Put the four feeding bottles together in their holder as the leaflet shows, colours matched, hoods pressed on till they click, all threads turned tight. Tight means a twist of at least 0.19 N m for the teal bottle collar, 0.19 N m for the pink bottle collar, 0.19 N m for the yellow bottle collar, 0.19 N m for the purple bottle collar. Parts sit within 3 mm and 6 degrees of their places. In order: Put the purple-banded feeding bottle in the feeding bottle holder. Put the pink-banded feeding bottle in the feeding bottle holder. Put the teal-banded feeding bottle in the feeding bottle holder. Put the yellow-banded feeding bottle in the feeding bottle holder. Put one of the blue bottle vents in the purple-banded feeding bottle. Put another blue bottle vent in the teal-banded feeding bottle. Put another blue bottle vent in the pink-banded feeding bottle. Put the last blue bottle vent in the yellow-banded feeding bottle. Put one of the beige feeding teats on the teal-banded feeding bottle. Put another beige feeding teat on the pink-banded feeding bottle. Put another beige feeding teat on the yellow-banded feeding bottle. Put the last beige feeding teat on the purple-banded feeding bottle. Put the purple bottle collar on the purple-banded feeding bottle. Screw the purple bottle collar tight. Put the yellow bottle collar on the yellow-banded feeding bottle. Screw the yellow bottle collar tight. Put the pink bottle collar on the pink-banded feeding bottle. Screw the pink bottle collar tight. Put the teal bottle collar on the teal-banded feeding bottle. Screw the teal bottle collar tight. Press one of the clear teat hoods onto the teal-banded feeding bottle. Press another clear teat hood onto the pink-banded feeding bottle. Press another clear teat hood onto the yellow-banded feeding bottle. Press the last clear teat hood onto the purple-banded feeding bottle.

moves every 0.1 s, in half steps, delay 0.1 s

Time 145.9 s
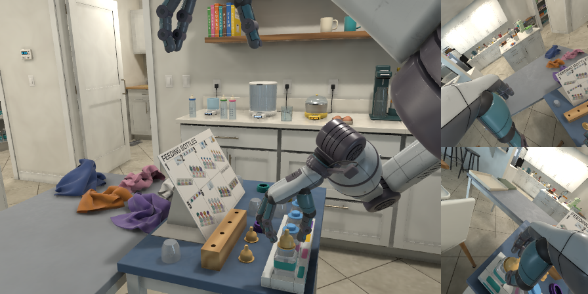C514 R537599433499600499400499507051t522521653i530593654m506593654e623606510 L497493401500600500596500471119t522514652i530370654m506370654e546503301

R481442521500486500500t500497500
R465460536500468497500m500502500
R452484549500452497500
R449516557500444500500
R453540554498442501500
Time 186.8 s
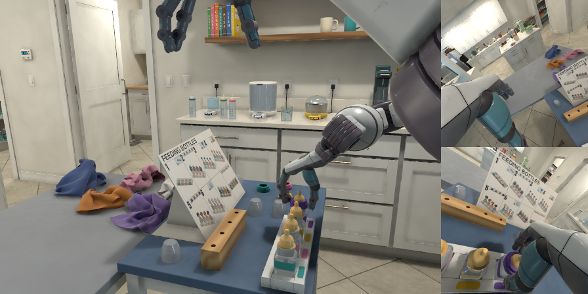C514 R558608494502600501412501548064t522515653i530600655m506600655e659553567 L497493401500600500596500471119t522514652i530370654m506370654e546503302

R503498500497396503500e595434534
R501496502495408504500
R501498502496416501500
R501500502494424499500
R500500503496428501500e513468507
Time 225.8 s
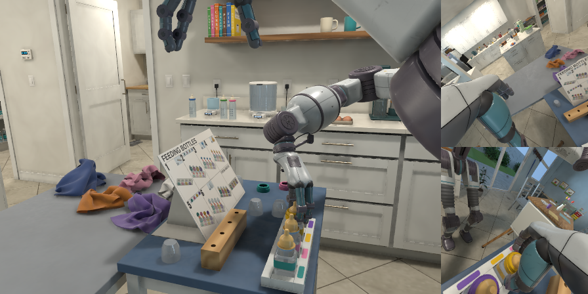C514 R553607474497600499534500406063t521516653i530600654m506600655e629526562 L497493401500600500596500471119t522514652i530370654m506370654e546503301

R497502500502388496500
R496500501503388497500e400494434
R496500501504388499500e407480434
R496498501504388499500e412466433
R497498500504388499500
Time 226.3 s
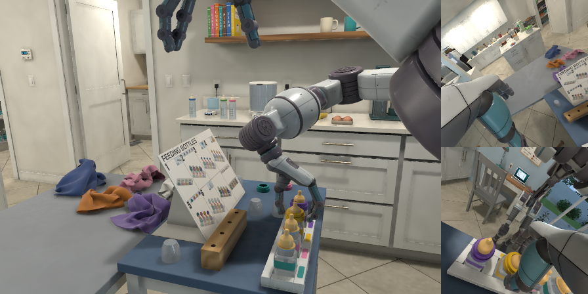C514 R552608475499600497597500476063t521516653i530600654m506600655e606523547 L496493401500600500596500471119t522514652i530370654m506370654e545503302

R496498498504386499500e440474446
R496500498506394501500
R496498498506412501500e459446459
R500502500506438501500e470446470
R498498501504468502500
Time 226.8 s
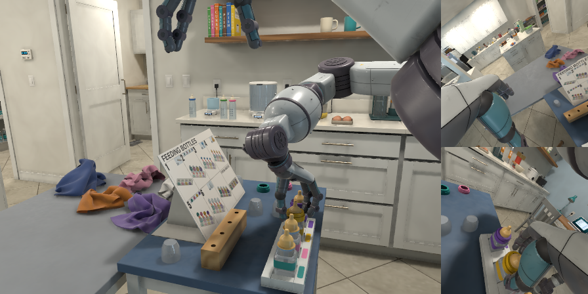C514 R552608474501600499584500554063t521516653i530600654m506600655e595514537 L497494401501600500596499471119t522514652i530370654m506370654e545504302

R500498500
hold
hold
Rt500502500i500499500m500499500
R500502500t500505500i500496500m500495500
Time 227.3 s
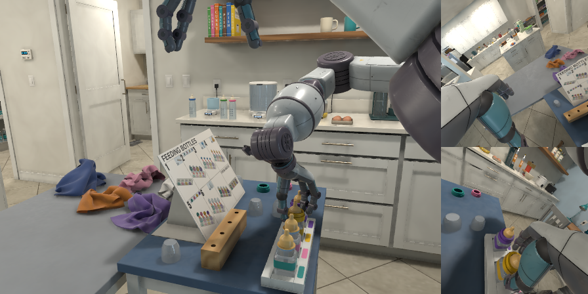C514 R552607474500600500582500558063t521516653i530600654m506600655e595513536 L497493401500600500596500471119t522514652i530370654m506370654e545504302

Rt500505500i500495500
Rt500505500i500495500m500495500
Rt500504500i500495500m500495500
Rt500504500i500496500m500495500
Rt500499500i500496500m500495500
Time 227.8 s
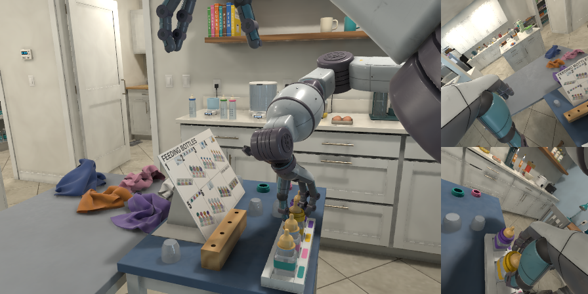C514 R552608474500600500582500558050t521522653i530593654m506592655e595513536 L497493401500600500596500471119t522514652i530370654m506370654e545504302

R500500500500504500500i500501500m500499500
R500500500500524500500t500508499i500496500m500498500
R501502502500548500500t501519497i500492499m500497499e512512511
R504504502500576500500t502524495i500486497m500494498
R506504501497596500500m500493497e533520535
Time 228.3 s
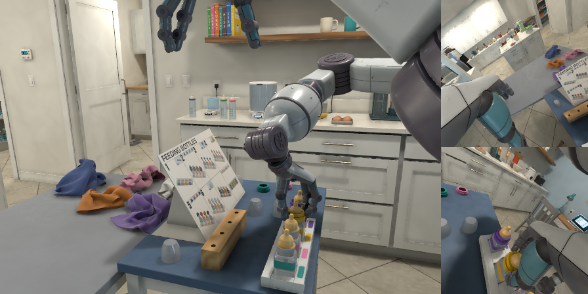C514 R552608474500600500597500522047t521524653i530591654m506591654e597515538 L496493401500600500596500471119t522514652i530370654m506370654e546503301

R506504501497608500500t503523496i499485497m500490498
R504502502499610498500m500491498e556518553
R506502501499610498500m500492498
R504504499497610500500e578510560
R503504497497610500500
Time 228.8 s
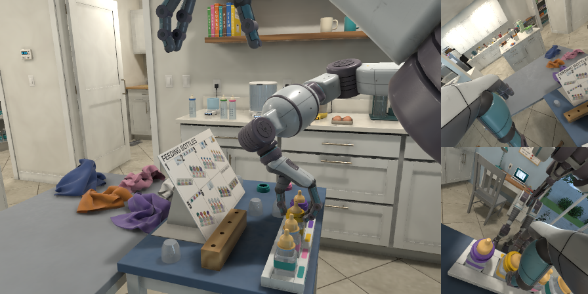C514 R552608474499600501580501441047t520523653i530590654m506590654e611519551 L496493401500600500596500471119t522514652i530370654m506370654e545504302

R503502497498610501500e595500562
R503504497497610503500e596496558
R503504497497608503500
R503502497496600501500e587484543
R503504497497592503500
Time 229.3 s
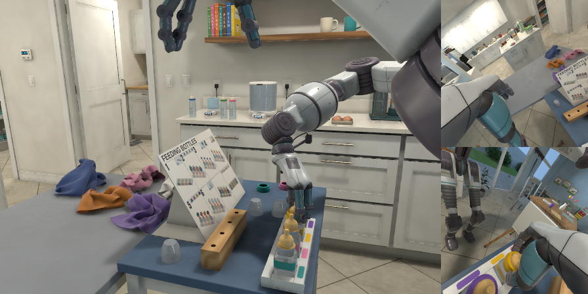C514 R553608474500600501492501400047t520523653i530590654m506590654e633517564 L497493401500600500596500471119t522514652i530370654m506370654e546503301

R500504497497580503500e555468523
R500504497497568503500
R500502497498556501500
R502504499500552503500
R502504499500552503500t505524495e522494508
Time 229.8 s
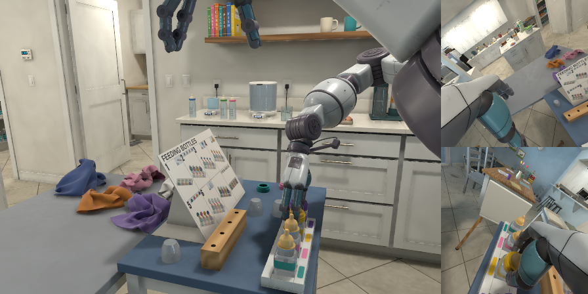C514 R552608474500600501445501417047t520523653i530590654m506590654e641509567 L497493401500600500596500471119t522514652i530370654m506370654e546503301

R503502497498552501500e526528510
R502504499500552500500
R499504498501552502500
R500504497501556502500
R500504497501564502500
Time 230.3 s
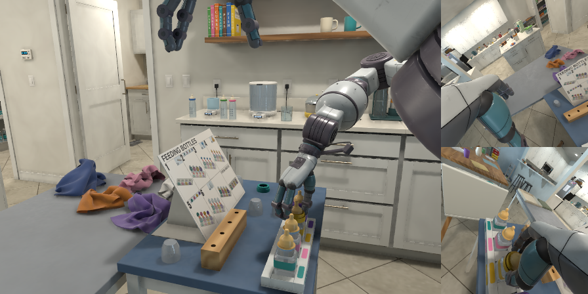C514 R552608474500600500410501455046t521523653i530591654m506590654e646516569 L497493401500600500596500471119t522514652i530370654m506370654e546504302

R499504498501572502500
R499504498501582502500e465544485
R499504498503592500500
R497502497503600500500e413534463
R497502497503606500500
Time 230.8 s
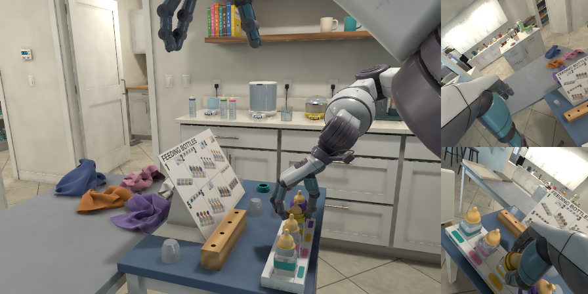C514 R551608474500600499405501531046t522523653i530591654m506590654e637527565 L497493401500600500596500471119t522514652i530370654m506370654e546503302

R497502500504610499500e387536440
R497504500504610499500
R499502498504604499500e398534431
R499502498504586499500t502524495e411498438
R499502498506562498500e427464451
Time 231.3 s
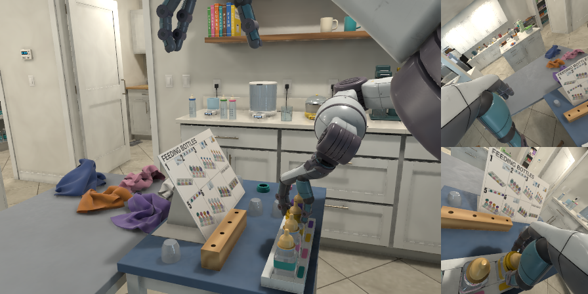C514 R551609474500600499456501590047t522523653i530591654m506590654e614534551 L497493401500600500596500471119t522514652i530370654m506370654e545504302

R499502498503534497500
R500502500
hold
hold
Rt503521496i500487498m500493499e492482496
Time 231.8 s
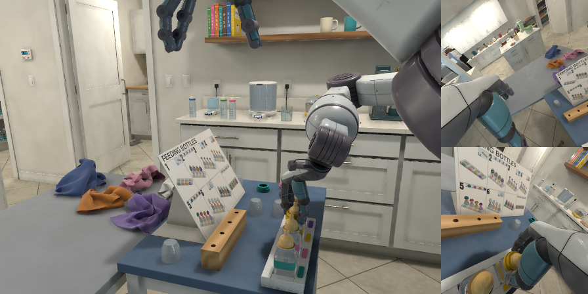C514 R551609474500600500470500595047t521523653i530591654m506590654e609530548 L497493401500600500596500471119t522514652i530370654m506370654e546503301

R499500498502500499500t501510499i500494499m500497499
Rt499500500i499500500m500500499
R500500500t500499500i500501500m500501500
Rm500501500
R500500500500496500500t501500500i500501500m500501500e498484501
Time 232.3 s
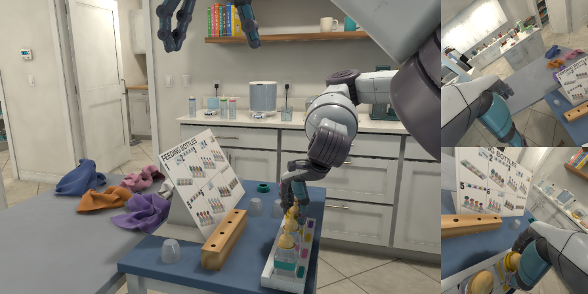C514 R551608474501600500470500595051t521521653i530592655m505592654e607528548 L497493401500600500596500471119t522514652i530370654m506370654e545504302

R500500497500476500500t500499500i500502500m500502500e505464506
R500498497500452500500t500495500i500506500m500506500
R502498496500424500500t500493500i500508500m500507500
R504500499497404500500t500496500i500505500
R504498499497394500500
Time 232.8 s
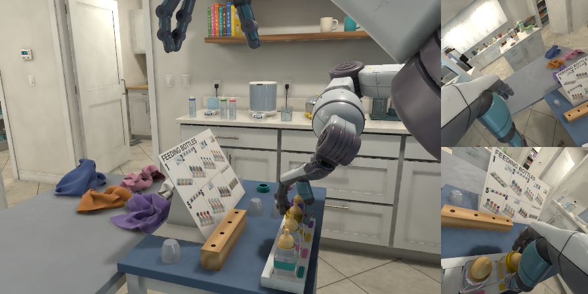C514 R551609473502600501429500571063t521516653i530600655m505598654e616521554 L496493400500600500596500471119t522514652i530370654m506370654e546503301

R504498502496392501500e613472565
R506500501497390503500
R503498500497392503500e606468551
R504498502496402501500
R501498502494412499500e552456520
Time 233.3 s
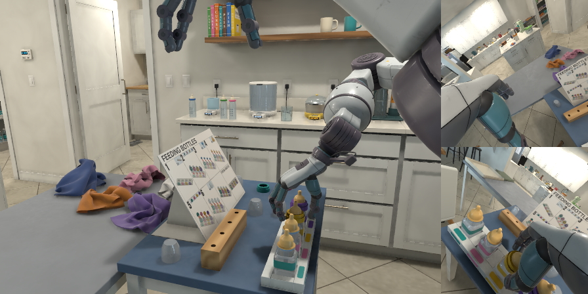C514 R552608473501600503401501486063t521516653i530600655m505599654e639513566 L497493401500600500596500471119t522514652i530370654m506370654e546503301

R501500502494424499500
R498498501496438501500e506448498
R498496501496452501500
R501498502497458500500
R501500502499460498500
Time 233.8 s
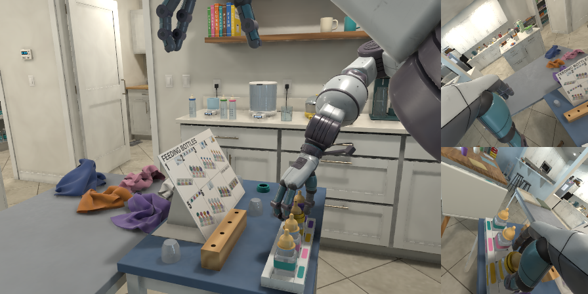C514 R553609473500600501422501438063t521516653i530600655m505599654e641501566 L497493401500600500596500471119t522514652i530370654m506370654e545504302

R498500504499460498500
R497500503499460498500e485482491
R497500503499460498500e504532507
R500500500499460498500e510566515
R501502502500460500500e509572514
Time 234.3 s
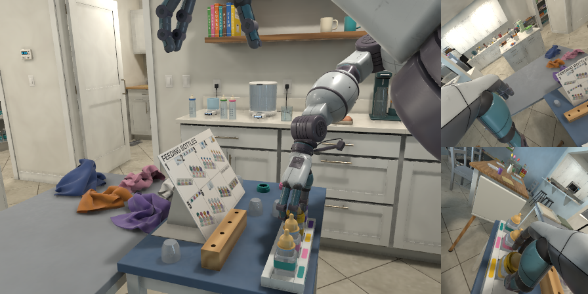C514 R553608474500600501451501413063t521516653i530600655m505599654e638501565 L497493401500600500596500471119t522514652i530370654m506370654e546503301

R503502503500460500500
R500498503500452500500
R500498500499438498500
R500502500499426498500
R498502501500414500500e435530471
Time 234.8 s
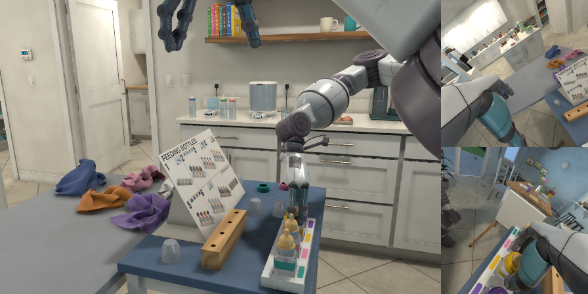C514 R553608474499600500494500400063t521516653i530600655m505599654e635514565 L497493401500600500596500471119t522514652i530370654m506370654e546504302

R497502503502402499500
R496500501502394499500e402510446
R497502500503390497500
R496502501503390497500e403496435
R498504501503392497500e409492432
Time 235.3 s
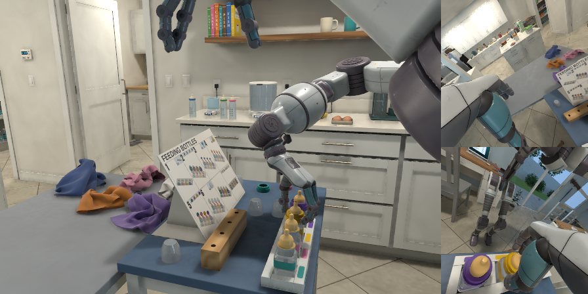C514 R553608474499600498575500434063t521516653i530600655m505599654e614518553 L496493401500600500596500471119t522514652i530370654m506370654e545504302

R496500501504392499500e417482433
R496502501506392501500e426470434
R497500500506406501500e438470442
R497498500504426499500
R498502501504456499500
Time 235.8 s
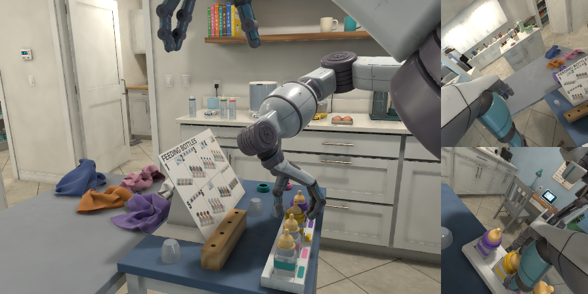C514 R552608474501600498599500511063t521516653i530600655m505599654e598513540 L496494401501600500596499471119t522514652i530370654m506370654e545504302

Re490488488
R500500503504496502500
hold
hold
hold
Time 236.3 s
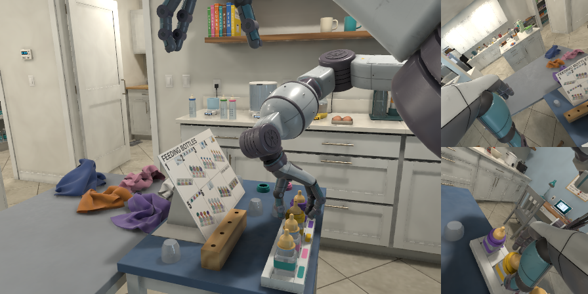C514 R552608474500600500598500520063t521516653i530600655m505599654e597512538 L497493401500600500596500471119t522514652i530370654m506370654e546503301

R498500501t500503500i500499500m500499500
R498502501t500507500i500495500m500496500
Rm500495500
R500502500t500505500i500495500m500495500
Rt500504500i500495500m500495500
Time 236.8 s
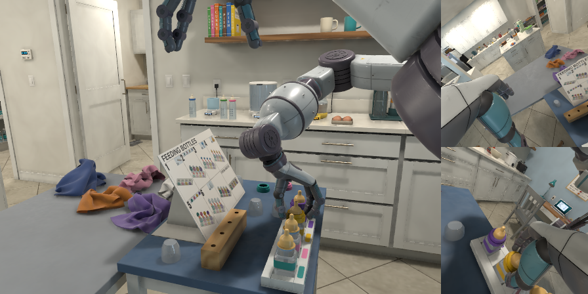C514 R552609475500600500598500520053t521522653i530595655m505594654e597512538 L497493401500600500596500471119t522514652i530370654m506370654e546503301

Rt500499500i500495500m500495500
Ri500499500m500495500
R500500500500504500500t501508499i500496500m501499500
R502500499500522500500t501518497i500492498m501498499
R503502500500546500500t502525495i500487497m501496498e519510520
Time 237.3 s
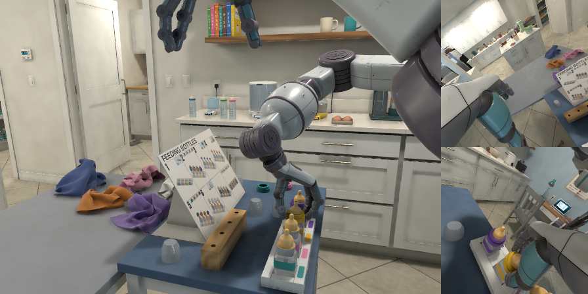C514 R552609474500600500599500514049t521523653i530592655m506592655e597513539 L497493401500600500596500471119t522514652i530370654m506370654e546503301

R503502500500572500500t502522496i500486497m500493498
R504502502500592500500t502523496i499485497m500491498e548514546
R504502499497602500500e565512558
R504502499497606500500m500492498e572508560
R503502497497606500500t502523495
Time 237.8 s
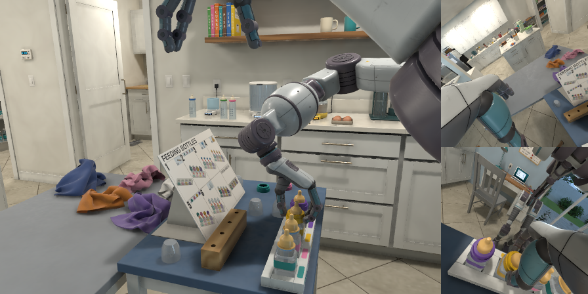C514 R552609474500600501581501441047t521524653i530591654m506591654e610515550 L496493401500600500596500471119t522514652i530370654m506370654e546504302

R503502497497606500500e589504562
R503502497497604503500
R502502496497604503500e587488550
R502502496497600503500
R500502497497594503500e571470533
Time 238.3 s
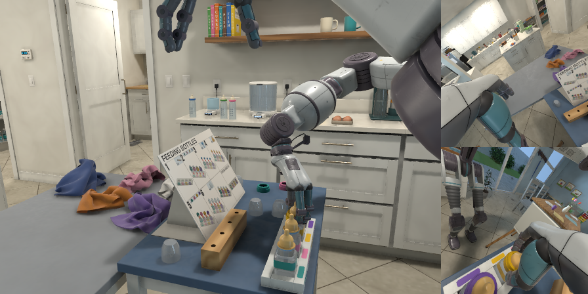C514 R552609474500600502504502400047t521524653i530591654m505591654e630513562 L497493401500600500596500471119t522514652i530370654m506370654e545504302

R500502497497580503500
R500502497497564503500
R500502497498554501500e518458503
R500502497498550501500
R500502497498548501500
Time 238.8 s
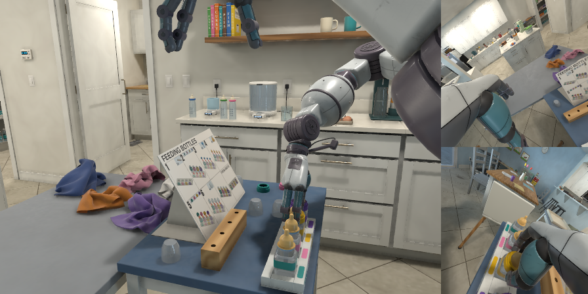C514 R552609474500600501449501414047t521524653i530591654m505591654e637502565 L497493401500600500596500471119t522514652i530370654m506370654e546503301

R500502497498544501500e511484501 Le500498500
R500502497500542500500e523526512 Le500496500
R502502499500542500500e532560520
R500502500500544503500e535574521
R500504500500550503500
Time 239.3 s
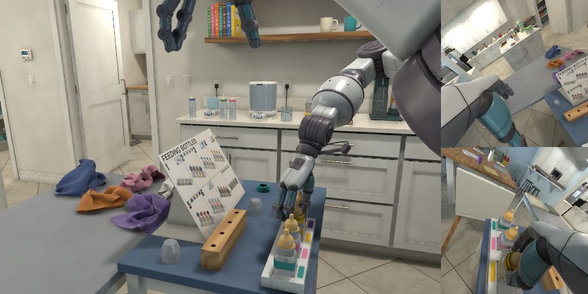C514 R552609473501600501421501439047t521524653i530591654m505591654e643508567 L497493401500600500596500471119t522514652i530370654m506370654e546503301

R497502500501560502500
R496502498501566502500
R496502498501576502500
R497502500501588502500
R497502500501588502500e440538474
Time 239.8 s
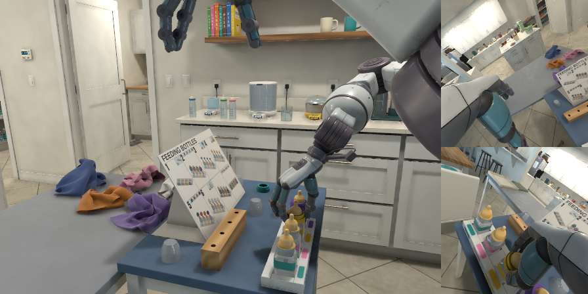C514 R552609473501600500400501496047t520524653i530591654m505591654e641522567 L497493401500600500596500471119t522514652i530370654m506370654e545504302

R497502500504574502500
R499502498503558500500t504523495
R499502498503548500500e447516473
R500502500503542500500
R498502501504538499500
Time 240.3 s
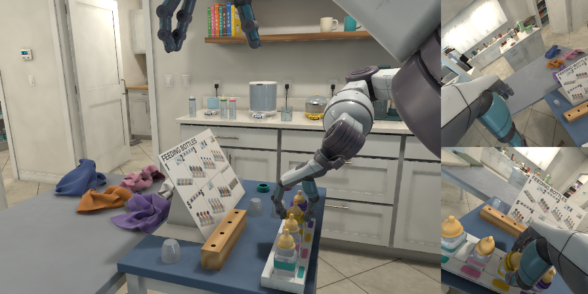C514 R551609473500600499411500546047t522524653i530591654m505591654e628527561 L497493401500600500596500471119t522514652i530370654m506370654e546503301

R498502501503538497500e457512476
R499500498502538499500e453498474
R499500498503538500500e453494474
R499500498503538500500 L500500500
R498500501502538499500
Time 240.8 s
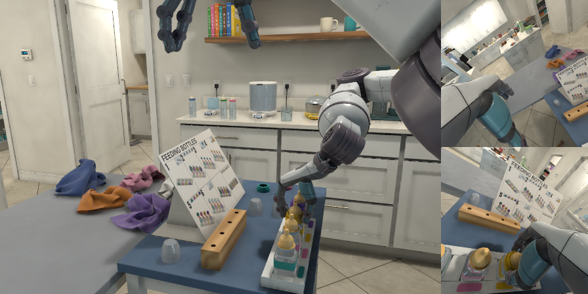C514 R551609473500600500431500572047t522524653i530591654m505591654e618528555 L496493401500600500596500471119t522514652i530370654m506370654e546503301

R498502501502538499500e465512477
R500500500502538499500
R500500500502538499500e466506474
R500500500502538499500e464490475
R498500501502538499500e462476472
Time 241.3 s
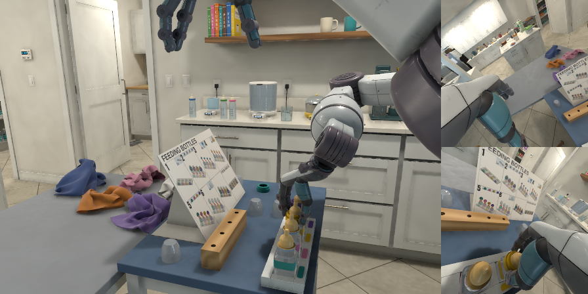C514 R551609474500600500461500592047t522524653i530591654m505591654e611530550 L497493401500600500596500471119t522514652i530370654m506370654e546503301

R500500500502538499500e462472472
R498500501502538499500e464470472
R500500500502538499500e466470474
R498500501502540499500e467470473
R500500500500532500500e475474479
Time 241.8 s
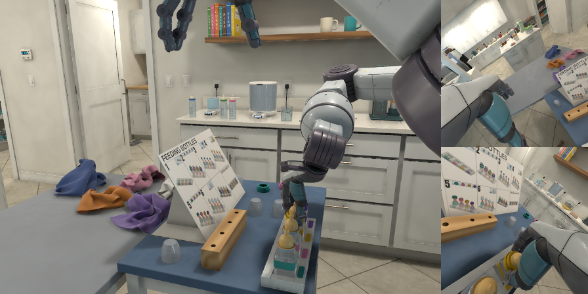C514 R551609474500600500491500600047t522524653i530591654m505591654e602523543 L497493401500600500596500471119t522514652i530370654m506370654e546503301

Rt501523495
hold
hold
hold
R500498500t502517497i500489498m500495499e497490497
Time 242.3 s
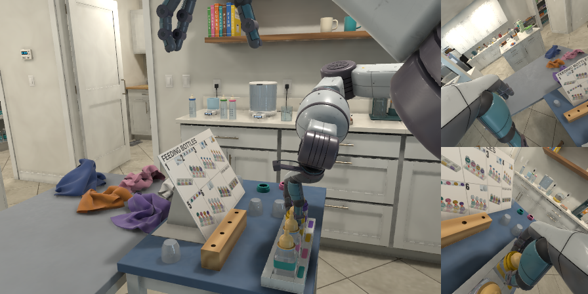C514 R551609474500600500497500600047t521524653i530591654m505591654e601521542 L497493401500600500596500471119t522514652i530370654m506370654e546503302

Rt500506500i500496500m500498500e496482495
Rt500499500i500501500m500501500
R500498500
Ri500501500m500501500
R500498500500496500500t500500499i500501500m500501500e499490498
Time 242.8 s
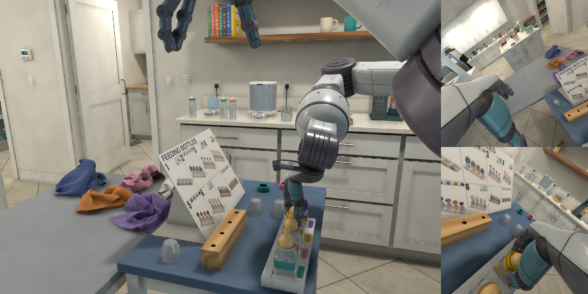C514 R551609474500600500497500600051t521522653i530593655m505593654e600518541 L497493401500600500596500471119t522514652i530370654m506370654e546503301

R499498498500476500500t500498500i500503500m500503500e503468503
R500498497499450498500t500493500i500507500m500508500
R502498496499420498500e538458534
R503498497498404501500t500496500i500504500e560476549
R503496500498408501500i500501500m501501500
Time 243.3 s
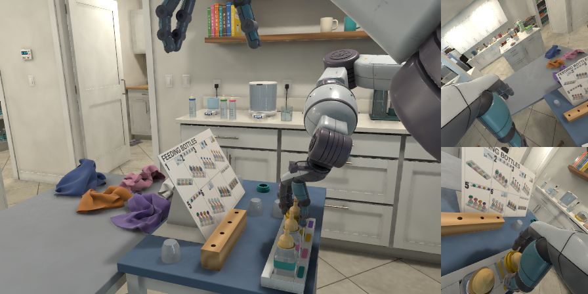C514 R551609473501600501443500582064t521515653i530600655m505600655e606510547 L497493401500600500596500471119t522514652i530370654m506370654e546503301

R506500501498428501500t500501500
R502500499498458501500
hold
hold
hold
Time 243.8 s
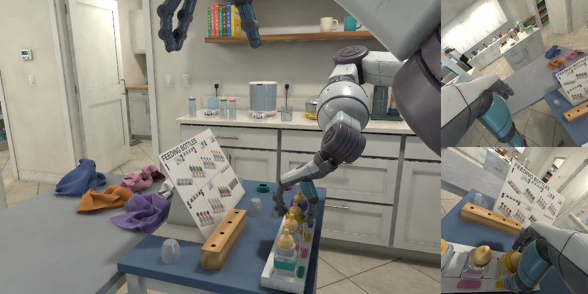C514 R551609473501600501424500565063t521516653i530600655m506600655e614509553 L496493401500600500596500471119t522514652i530370654m506370654e546503301

hold
Rt500504500i500496500m500496500
Rt500505500i500495500m500495500
R500502500i500495500m500495500
Rt500504500i500495500m500495500
